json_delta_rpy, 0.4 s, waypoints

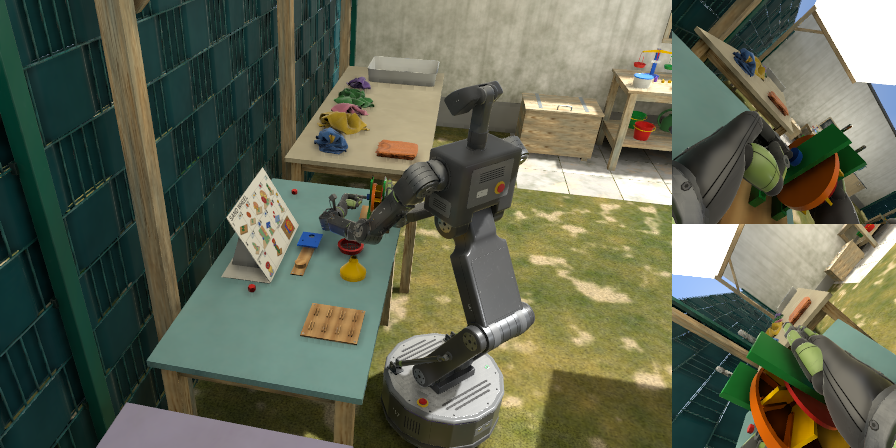R 532 30 131, 94 33 4, 33 -94 -3, 30, tips 56 103 75, 26 143 97, 4 153 102, -17 145 97, -40 123 85. L 525 83 110, -28 -96 3, -96 28 -6, 0, tips 21 -44 80, 18 -46 124, 6 -44 75, -10 -40 67, -22 -38 60. Base. Camera -1195 1392 1282, 71 -48 -52, -55 -84 2

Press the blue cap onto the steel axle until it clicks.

{"right": {"position": {"x": 2.3, "y": 2.9, "z": 0.6}, "rotation": {"roll": 0.2, "pitch": 0.2, "yaw": 0.3}, "thumb": {"thumb_x": 0.4, "thumb_y": -0.3, "thumb_z": -0.3}, "index": {"index_x": 0.0, "index_y": 0.1, "index_z": -0.1}, "middle": {"middle_x": -0.1, "middle_y": 0.0, "middle_z": 0.0}, "little": {"little_x": -0.3, "little_y": -0.6, "little_z": 0.7}}, "left": {"position": {"x": 0.2, "y": 0.8, "z": 0.3}, "rotation": {"roll": -0.1, "pitch": 0.1, "yaw": -0.4}, "thumb": {"thumb_x": 0.1, "thumb_y": 0.0, "thumb_z": 0.2}, "index": {"index_x": -0.3, "index_y": 0.8, "index_z": -0.6}, "middle": {"middle_x": -0.3, "middle_y": 0.2, "middle_z": 0.7}, "ring": {"ring_x": -0.1, "ring_y": 0.0, "ring_z": 0.1}, "little": {"little_x": -0.3, "little_y": 0.0, "little_z": 0.7}}, "base": {"forward": 0.1, "left": 0.0, "turn_left": 0.0}}
